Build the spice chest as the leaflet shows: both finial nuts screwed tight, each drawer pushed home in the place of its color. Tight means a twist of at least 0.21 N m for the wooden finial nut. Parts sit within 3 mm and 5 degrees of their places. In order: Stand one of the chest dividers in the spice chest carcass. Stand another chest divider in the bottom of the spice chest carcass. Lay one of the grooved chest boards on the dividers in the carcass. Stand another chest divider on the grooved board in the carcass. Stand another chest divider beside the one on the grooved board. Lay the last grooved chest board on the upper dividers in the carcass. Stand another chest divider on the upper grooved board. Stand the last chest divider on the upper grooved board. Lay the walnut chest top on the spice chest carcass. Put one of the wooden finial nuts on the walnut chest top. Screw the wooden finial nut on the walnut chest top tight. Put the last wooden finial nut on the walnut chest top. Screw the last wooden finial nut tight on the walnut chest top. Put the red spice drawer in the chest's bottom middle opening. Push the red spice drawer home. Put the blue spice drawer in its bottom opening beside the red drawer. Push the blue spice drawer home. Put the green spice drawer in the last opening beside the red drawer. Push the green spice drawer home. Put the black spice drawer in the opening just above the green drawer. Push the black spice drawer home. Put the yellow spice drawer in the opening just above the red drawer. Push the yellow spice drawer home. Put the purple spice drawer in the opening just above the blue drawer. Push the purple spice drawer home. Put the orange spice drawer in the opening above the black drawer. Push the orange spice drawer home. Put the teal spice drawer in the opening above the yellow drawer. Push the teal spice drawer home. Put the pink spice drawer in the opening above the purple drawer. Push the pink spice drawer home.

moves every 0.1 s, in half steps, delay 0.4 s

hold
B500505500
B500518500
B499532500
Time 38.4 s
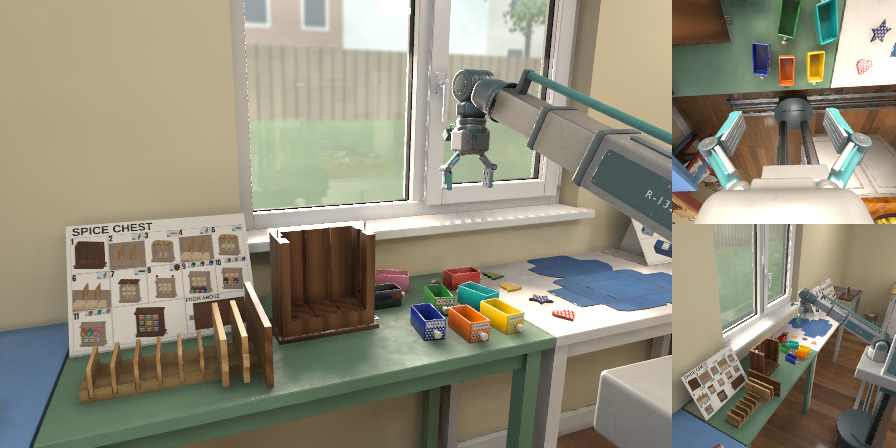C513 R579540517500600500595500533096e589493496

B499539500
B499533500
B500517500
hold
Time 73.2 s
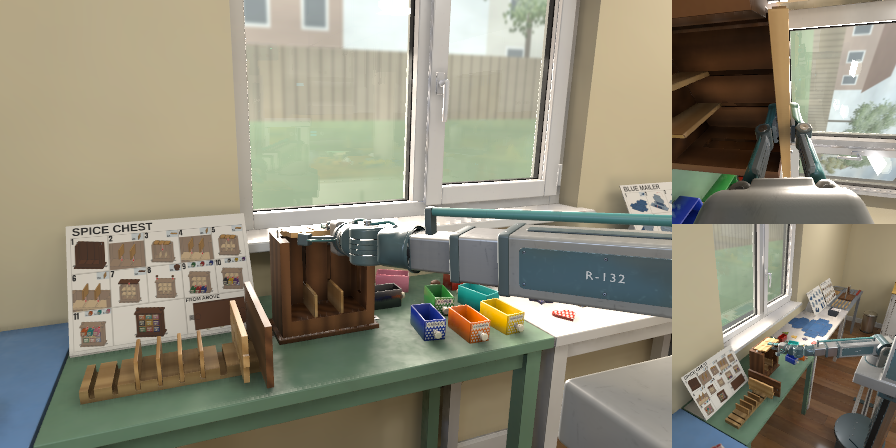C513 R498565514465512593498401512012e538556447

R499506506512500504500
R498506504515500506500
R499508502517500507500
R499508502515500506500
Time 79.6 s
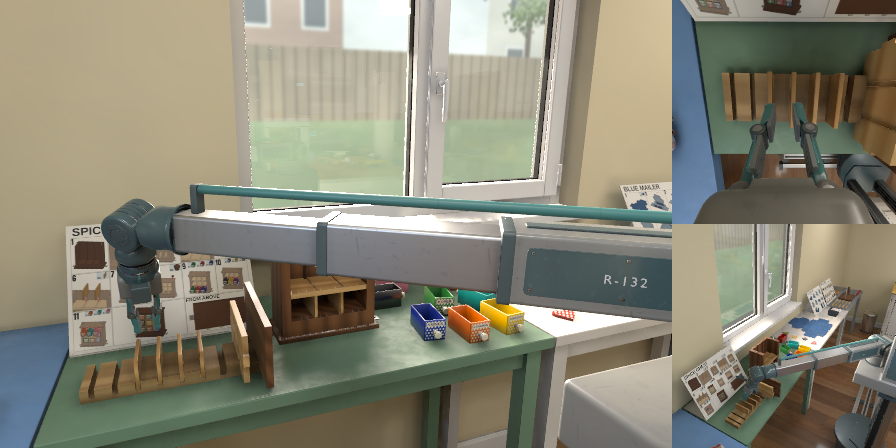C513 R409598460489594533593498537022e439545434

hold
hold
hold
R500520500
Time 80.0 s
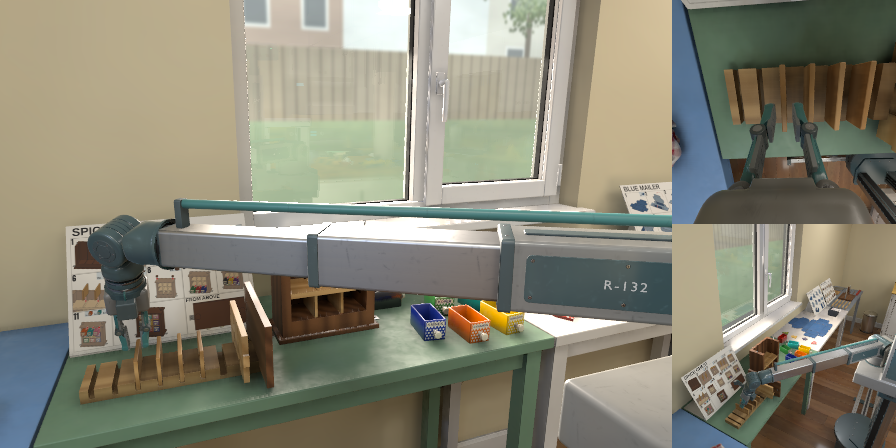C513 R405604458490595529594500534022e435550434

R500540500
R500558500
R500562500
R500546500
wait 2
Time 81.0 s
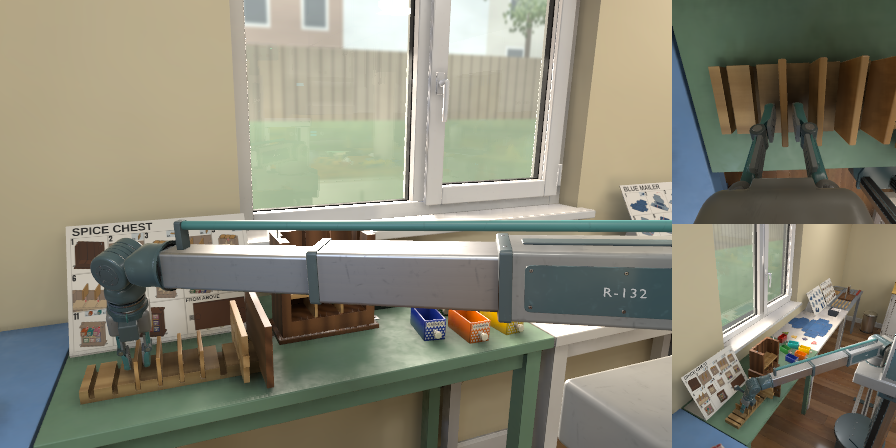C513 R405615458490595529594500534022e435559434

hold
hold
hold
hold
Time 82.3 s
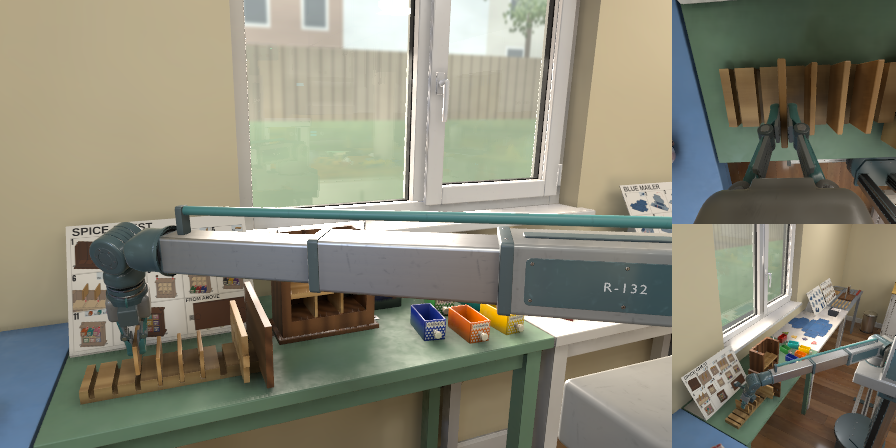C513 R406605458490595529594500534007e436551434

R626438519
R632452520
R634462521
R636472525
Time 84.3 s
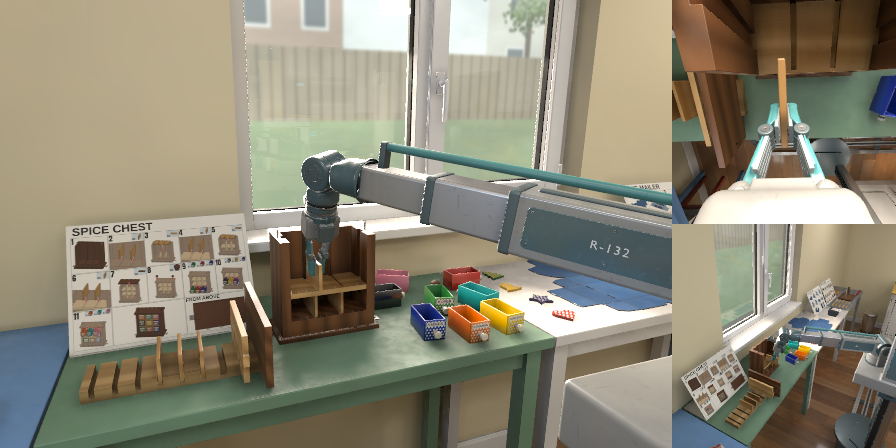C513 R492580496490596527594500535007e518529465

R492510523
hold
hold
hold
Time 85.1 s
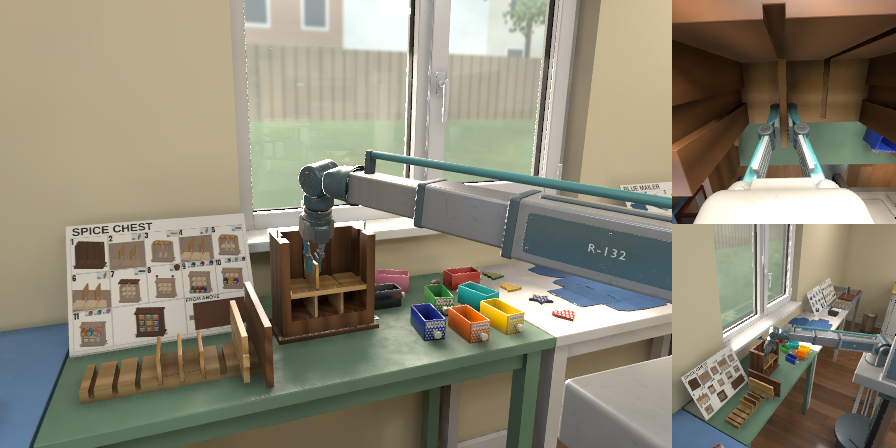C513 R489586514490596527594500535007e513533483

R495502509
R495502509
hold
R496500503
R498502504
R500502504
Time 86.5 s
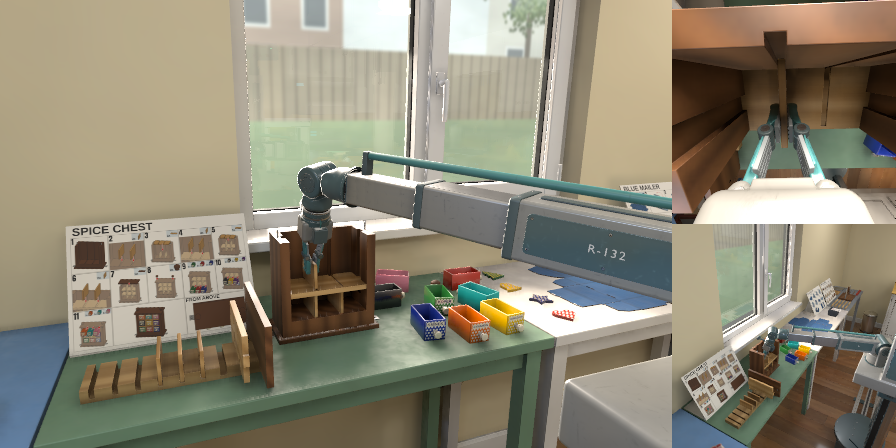C513 R488587517489596527594500535007e512534485

hold
R499506502500500500513
hold
hold
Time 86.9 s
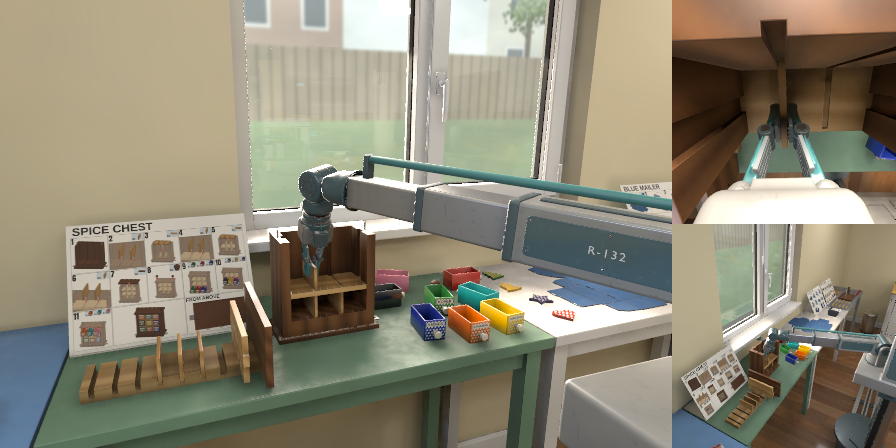C513 R488589517489595529594500535007e513536484

hold
hold
hold
R506480485
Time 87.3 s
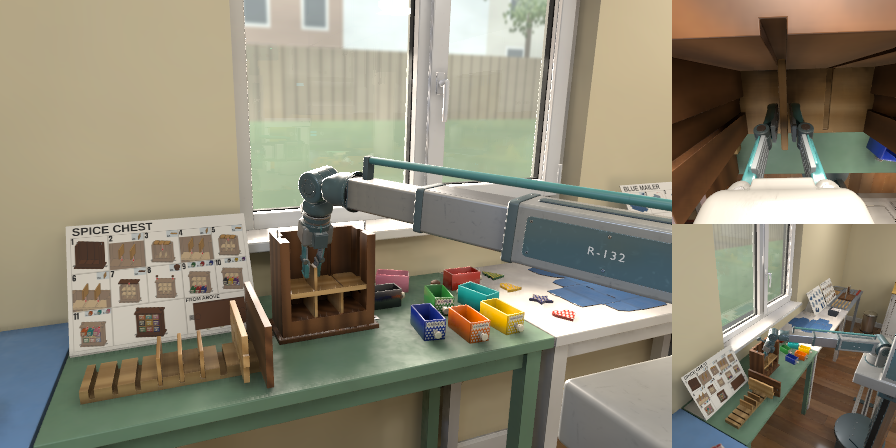C513 R488589517489595529593500535020e513537484

R511460467
R517442443
R515440424
R500452405
R480468392
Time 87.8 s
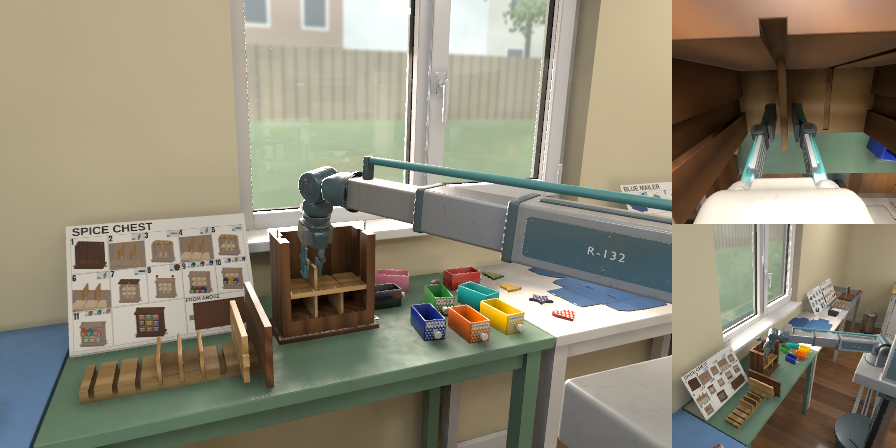C513 R488589517489595529594500535020e513536484

R450486390
R422500395
R398510410498502499500
R382516424
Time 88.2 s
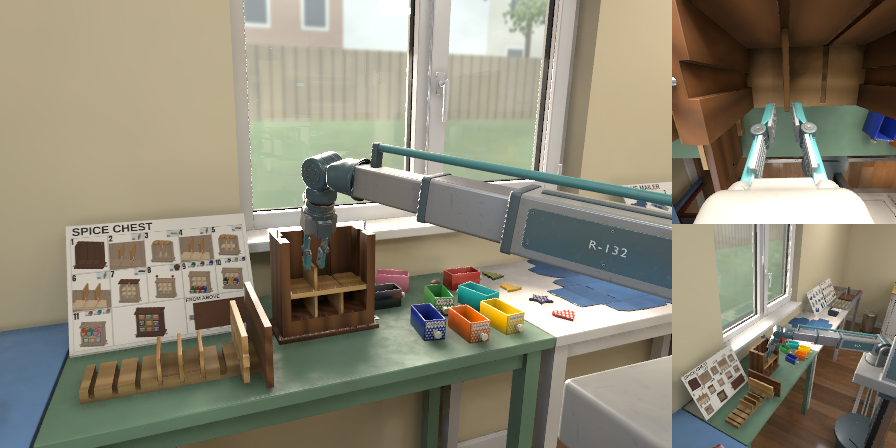C513 R490580506489595529594500535020e516529474

R374520435500504500500
R367524443
R367528448
R366530449
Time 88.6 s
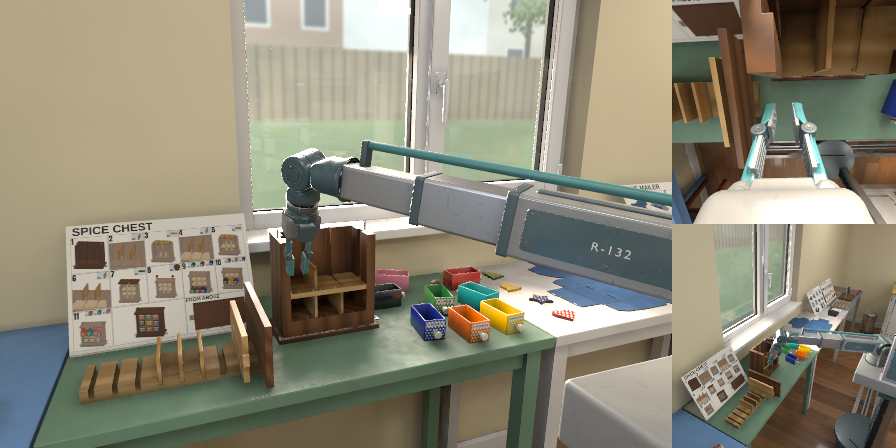C513 R480578489489595529594500535020e507527459

R368534450
R368538450
R371544449
R373550449
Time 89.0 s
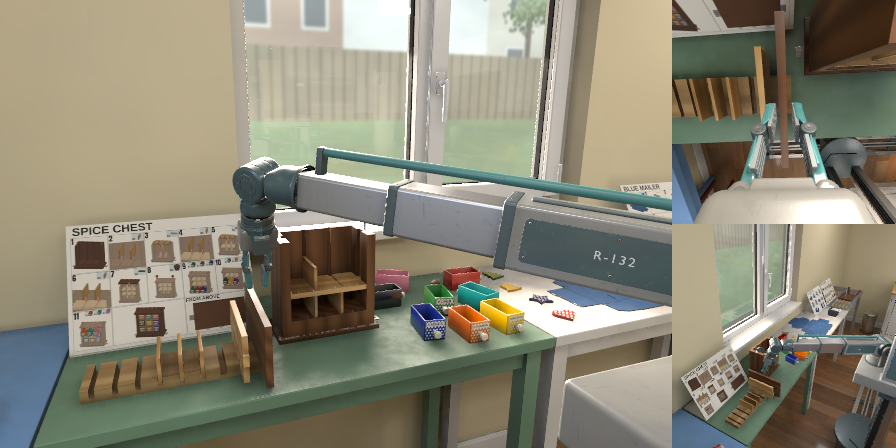C513 R459582479490595529594500533020e487530451

R379560447
R388566452
R412568460
R440564473
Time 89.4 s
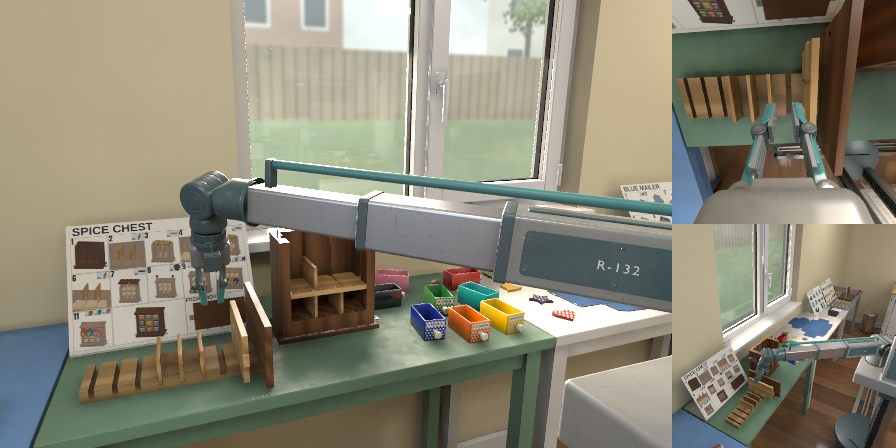C513 R437588471490595529594500533020e466535445

R468546483
R484528492
R495512497
R498504499
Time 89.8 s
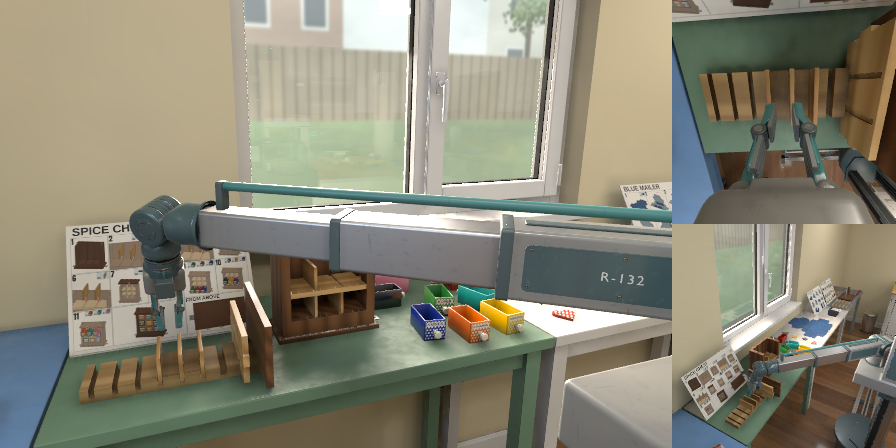C513 R419598463490595529594500533020e448544438

hold
hold
hold
R500520500
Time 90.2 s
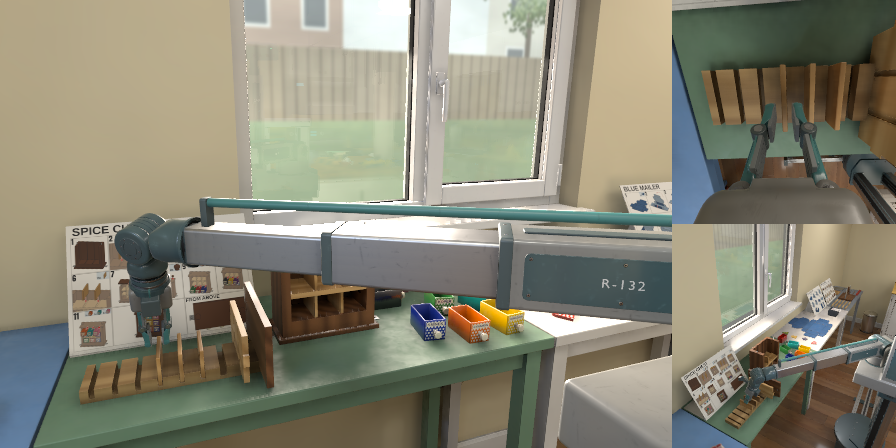C513 R415604461490595529594500533020e444550436

R500540500
R500558500
R500560500
R500544500
hold
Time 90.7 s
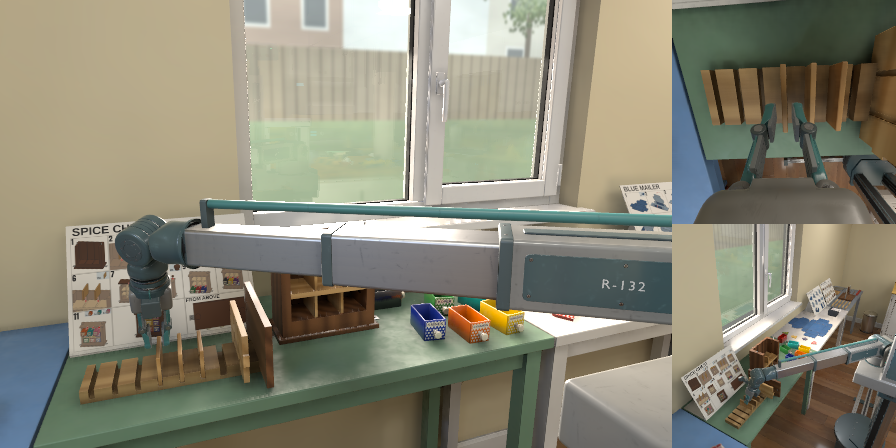C513 R415606461489595529594500534020e444550436

hold
R500502500500500500480
hold
hold
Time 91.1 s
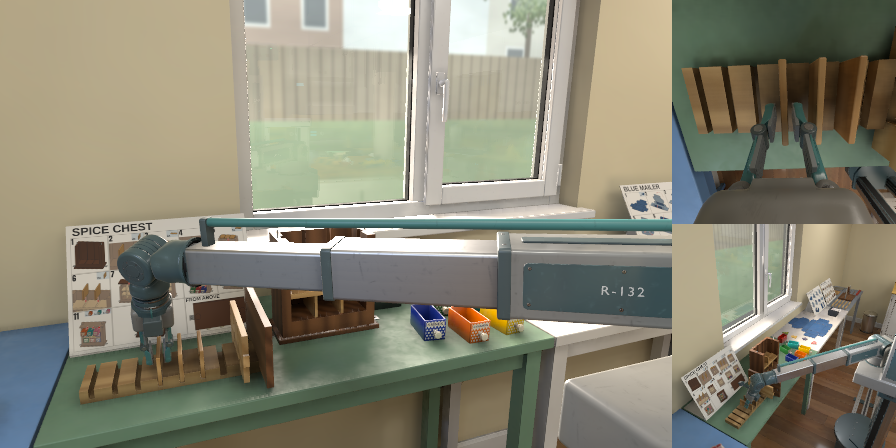C513 R415614461489595529594500534020e444558437

hold
hold
hold
hold
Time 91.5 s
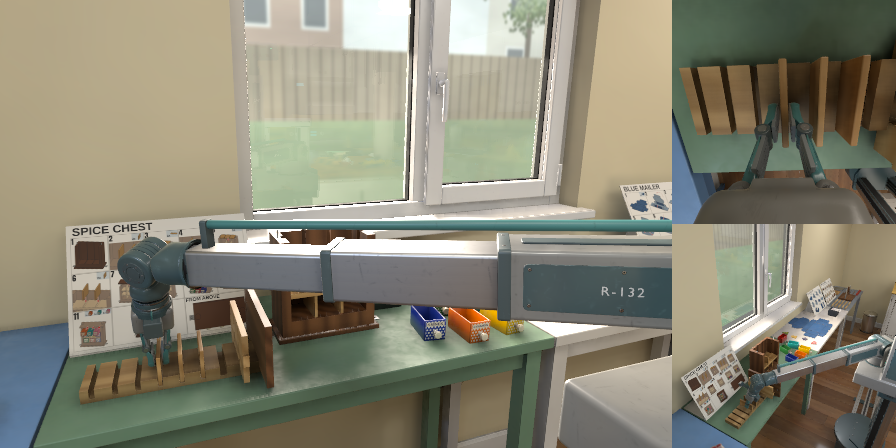C513 R415615461489595529594500534008e444559436

hold
R500478500
R502454501
R508422502
R517404507
R537392515
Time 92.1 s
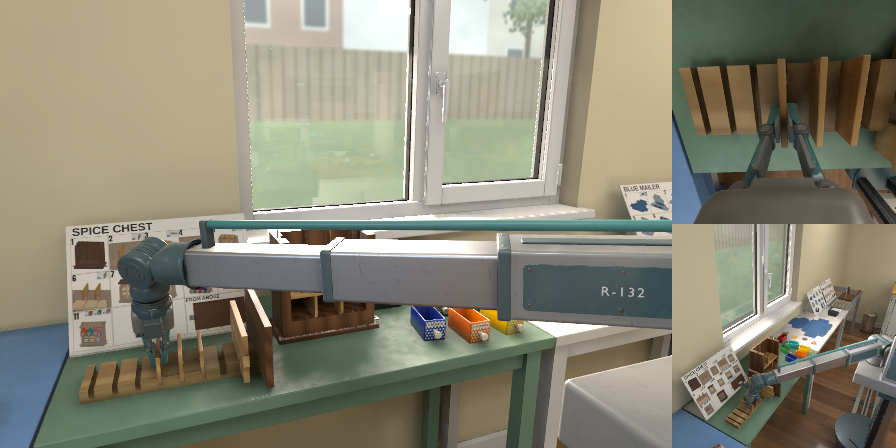C513 R415615461489595529594500534007e444559437

R560390523
R586396530
R603408532
R617424531499500497500
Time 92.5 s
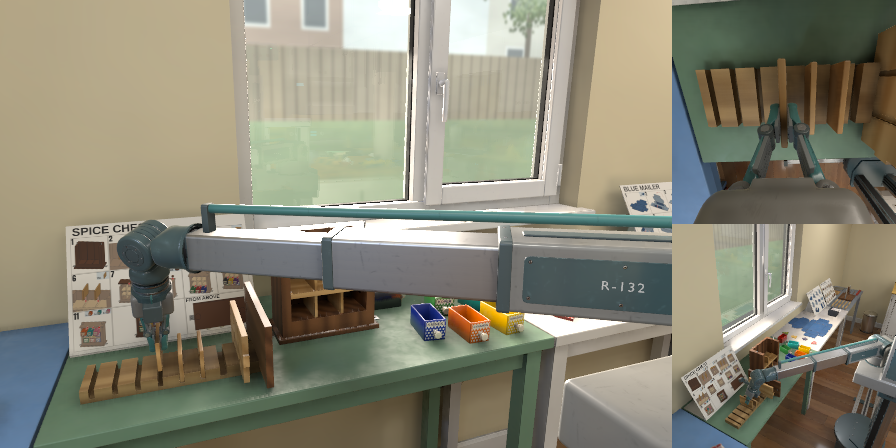C513 R415605461489595529594500534007e445550437

R625436533
R631450531
R635460531
R639472528498498499500
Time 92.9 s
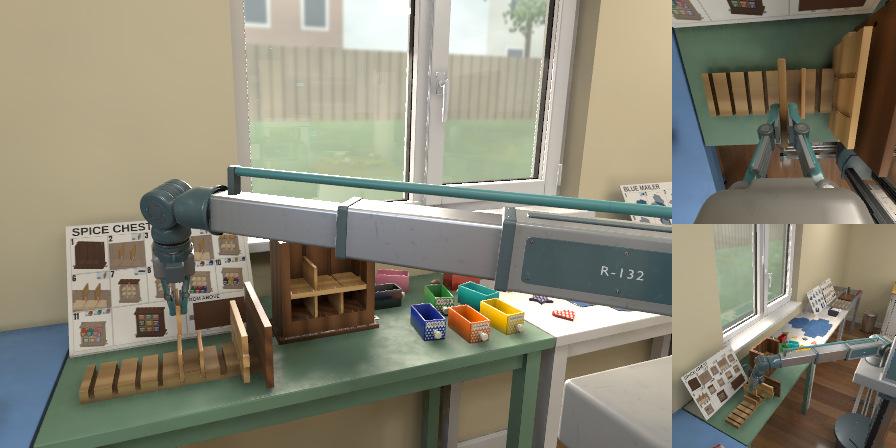C513 R427588465489595529594500534007e457535440

R641480529
R641488532
R642494535
R640500540
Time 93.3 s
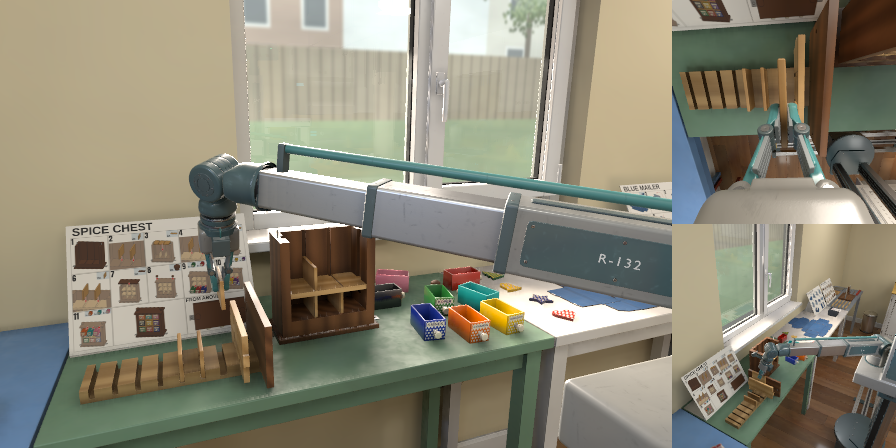C513 R448579470490595529594500534007e477527444

R638504544498500499500
R632508554
R626512565
R615516582
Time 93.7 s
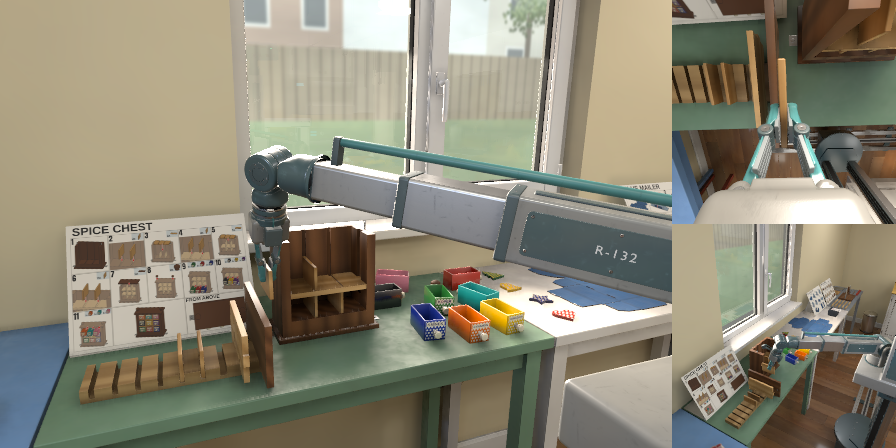C513 R471576476490596528594500535007e499525448

R601520596
R575522615
R546522626501498498500
R518524625
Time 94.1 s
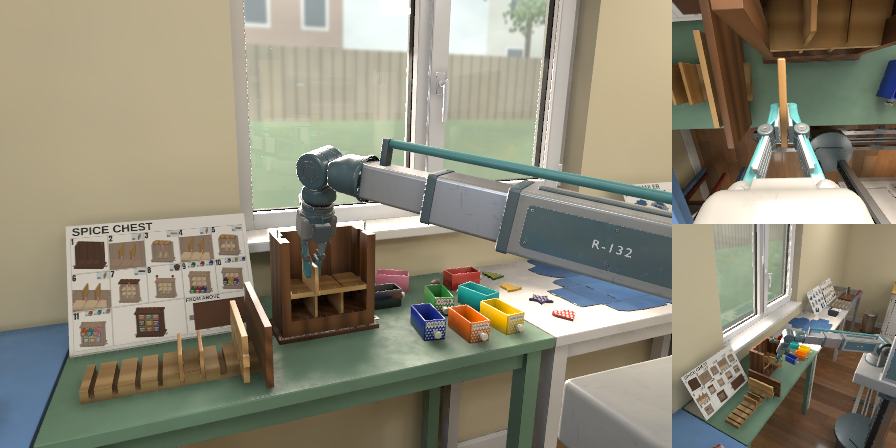C513 R493577484490596527594500535007e519526454

R497526612
R486524590
R482522568
R486516543
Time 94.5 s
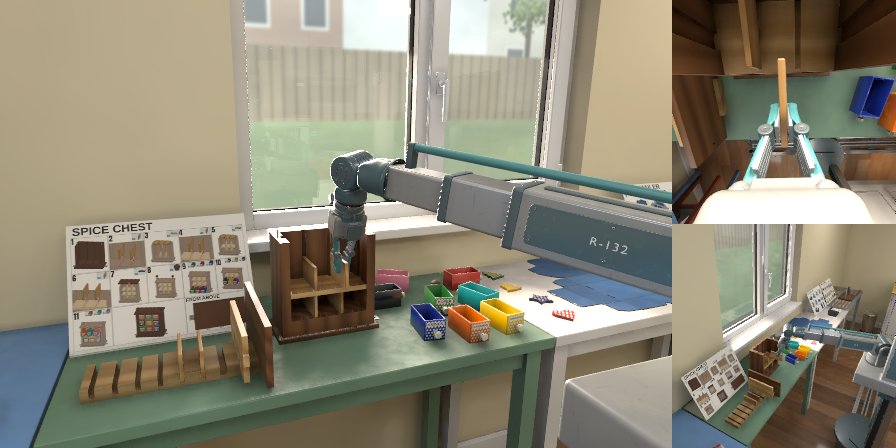C513 R507580501490596527594500535007e531529469

R491510522
R495504509
R498500504
hold
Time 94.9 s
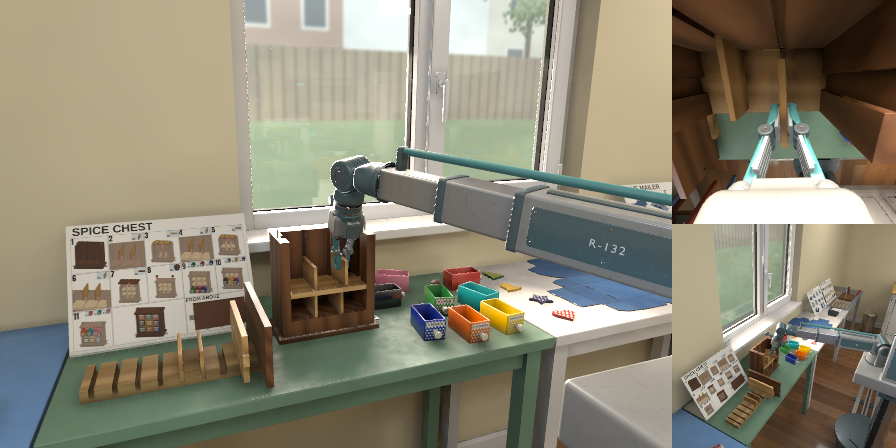C513 R506584517490596527593500536007e529532484

hold
hold
R498502504499502502500
R497504510
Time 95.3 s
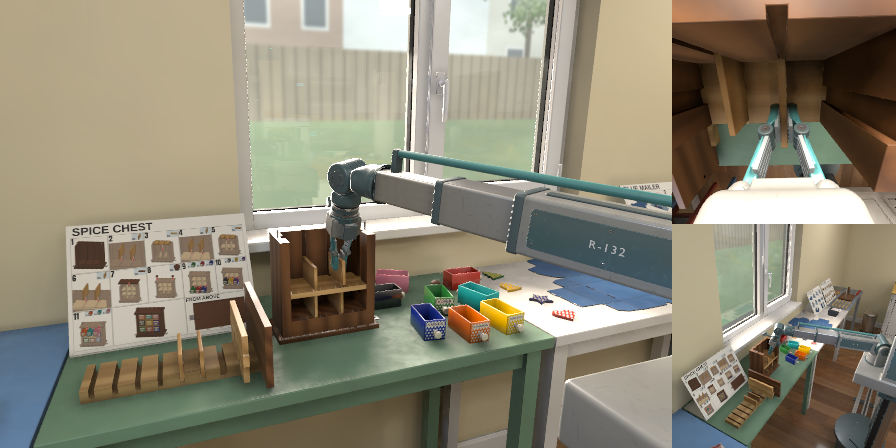C513 R504586520490596527593500536007e527533487

R496504512
R497502510
R497500505
R496500503
R498500504
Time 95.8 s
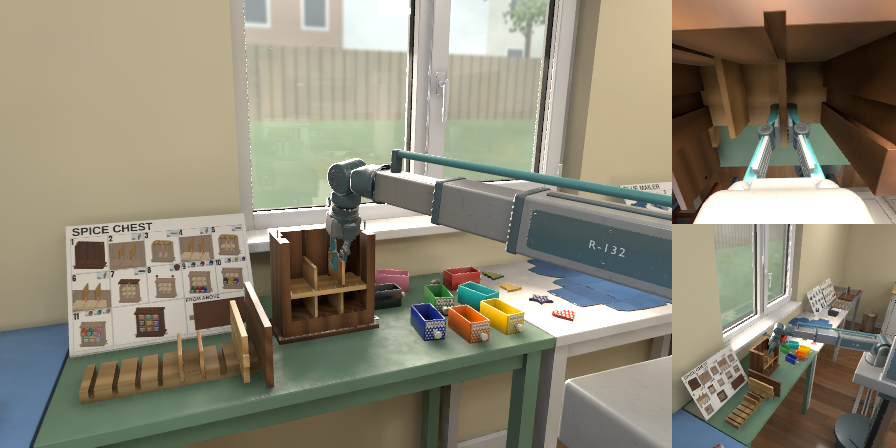C513 R504586521490596527594500535007e527533487

R500502504
R502502505502500501500
R499504506
R497508505
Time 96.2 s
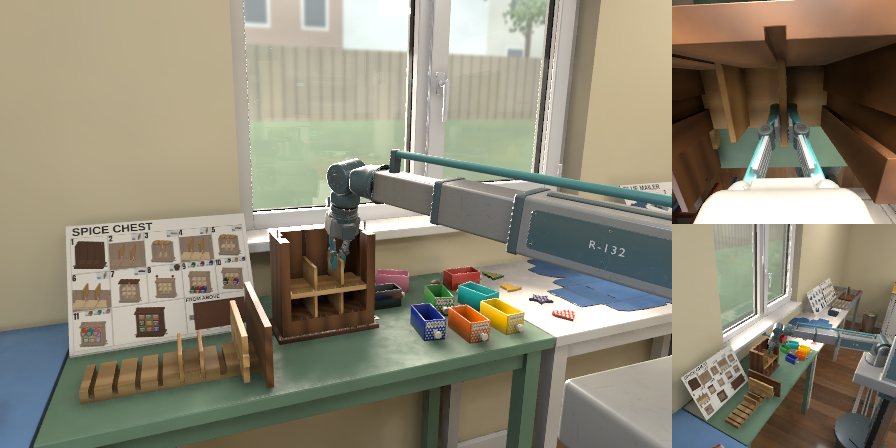C513 R503586522490596527594501535007e527534489

R498512504503500499500
R498514504
R499516502504500502500
hold
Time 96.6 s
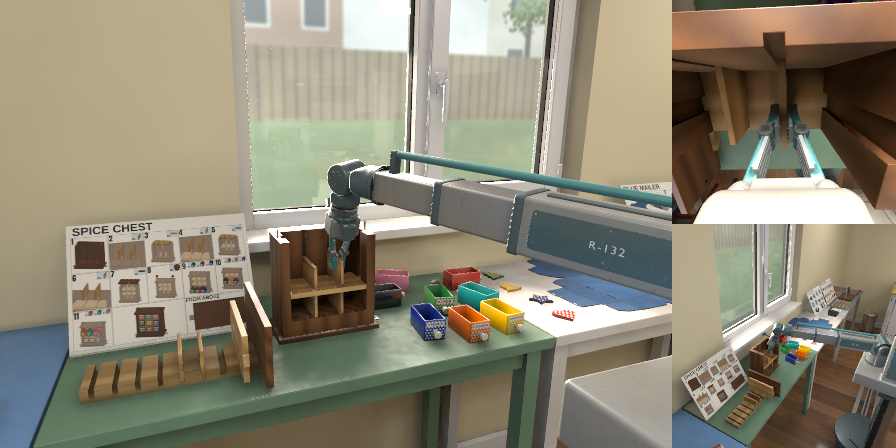C513 R503587523489596527594501535007e527534489

hold
hold
hold
R499506502500500500513
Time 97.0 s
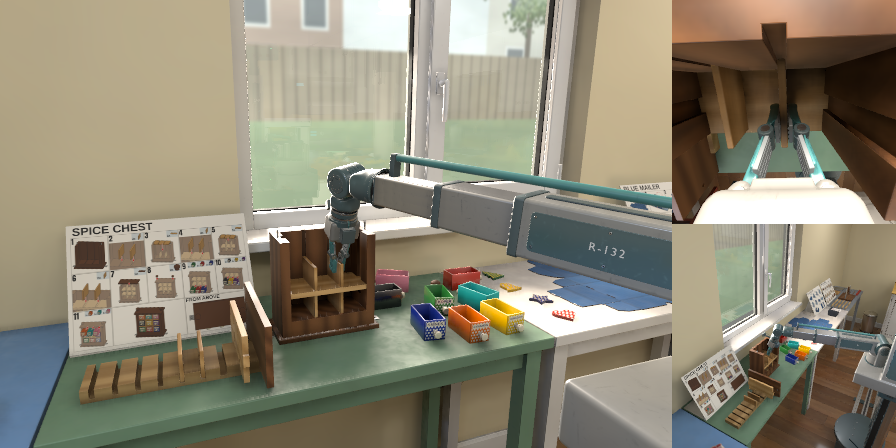C513 R503588523489595529594500535007e527536488

hold
hold
hold
hold
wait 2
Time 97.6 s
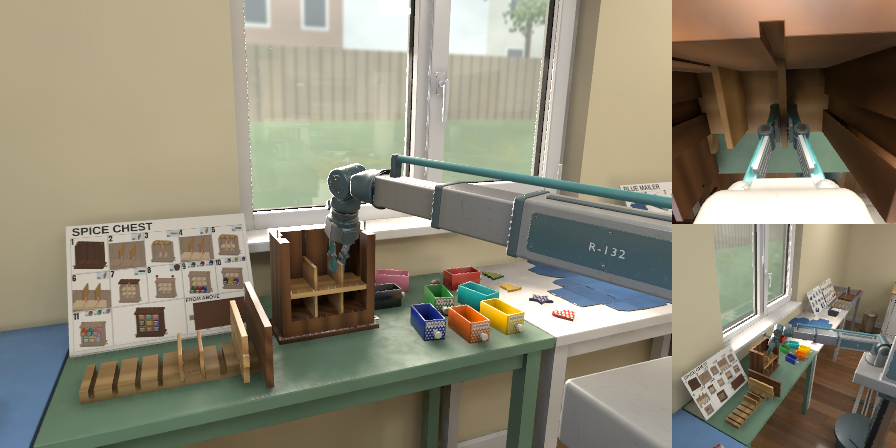C513 R503589523488595529594501535009e527536488

hold
R506480485
R510460469501498498500
R513438446500490496500
R508430430500476491500
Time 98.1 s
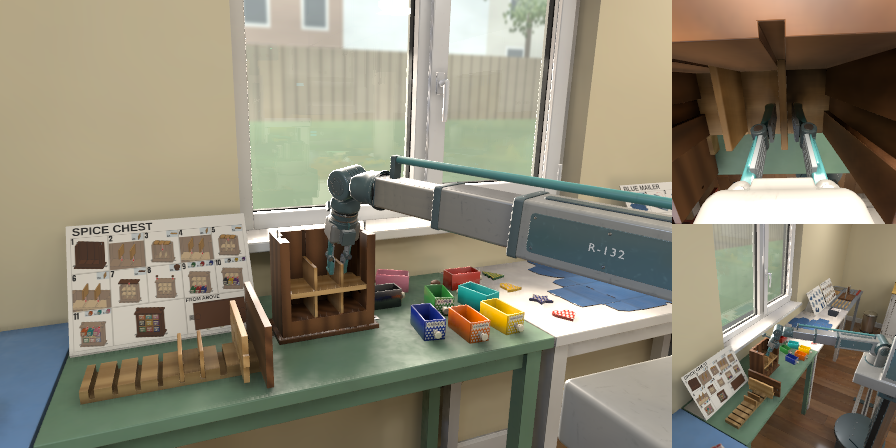C513 R503589523488595529594501535020e527537488

R494436422499454484500
R479448425501432478500
R464462431500418475500
R454474437501410473500
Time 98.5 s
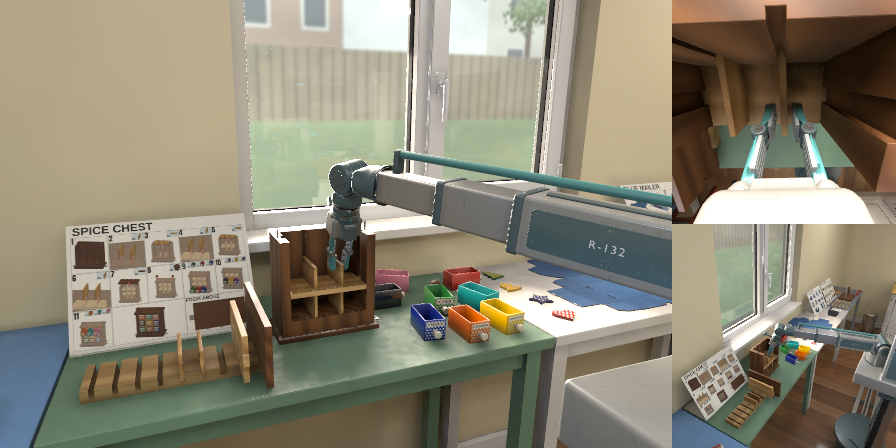C513 R505584519489595529593500536020e528532485

R449482443500408475500
R444488448500408475500
R440490450499408477500
R437494453499408477500
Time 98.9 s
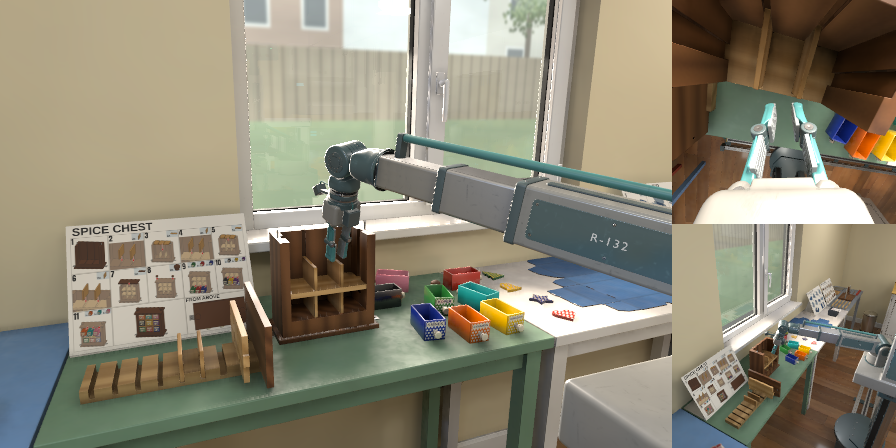C513 R502575507490596526577491564020e526524475

R436498455498406478500
R434502458497406480500
R433504460497406480500
R432508462496406482500
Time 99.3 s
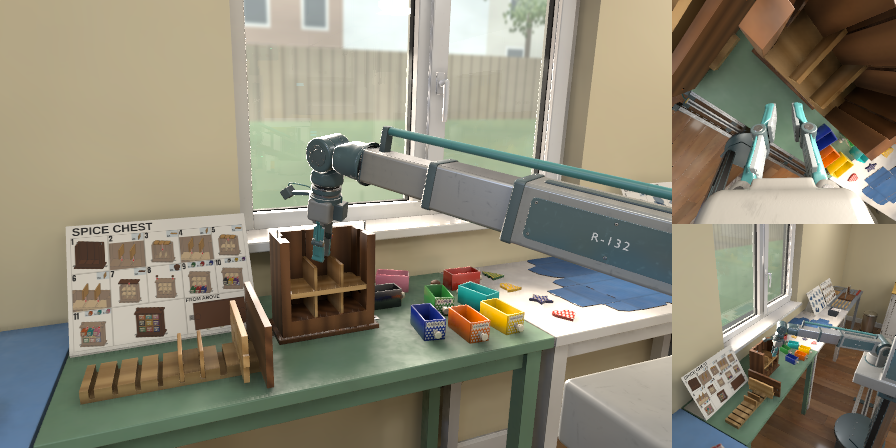C513 R494572498492597521533483593020e517521470

R431510463496406482500
R430514465495406484500
R431518468496406486500
R433522469495404488500
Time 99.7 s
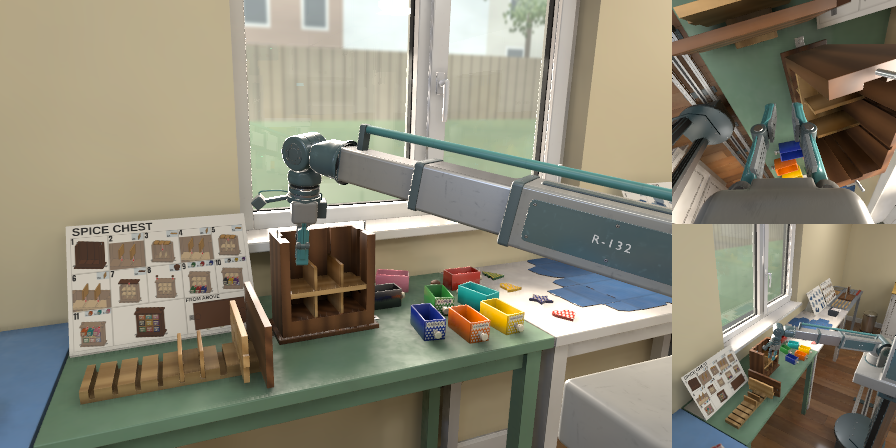C513 R483572491494598516480483597020e507520467

R434526472495404488500
R433528473494404490500
R434534474494406490500
R437542478493406492500
